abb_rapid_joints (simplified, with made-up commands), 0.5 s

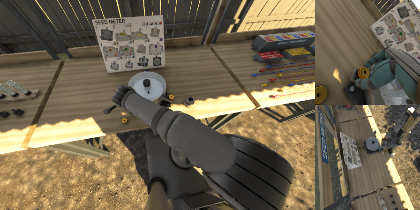R joints 0 -22 45 128 -10 35 44, 326 252 66, 3 3 -100, 98 18 3, 22, tips 13 16 104, 13 63 105, 5 37 62. Torso joints 412. Base. Head -10 58. Camera 7 147 519, 52 -9 -85, -17 -98 0
MoveAbsJ [0.0,-21.7,45.4,128.1,-10.4,35.3,44.4], v10, fine, tool0;
g_MoveTo 21.6;
Set_thumb [12.9,15.7,104.4];
Set_index [12.7,62.9,105.3];
Set_middle [5.0,36.8,61.6];
Set_torso [411.6];
Set_base [0.0,0.0,0.0];
Set_head [-10.0,58.1];

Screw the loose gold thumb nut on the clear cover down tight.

MoveAbsJ [-14.1,-17.2,38.2,126.8,-23.6,39.6,58.0], v150, fine, tool0;
g_MoveTo 35.0;
Set_thumb [12.9,6.7,104.4];
Set_index [12.7,71.9,105.3];
Set_middle [5.0,36.8,62.6];
Set_base [-0.1,0.1,0.0];
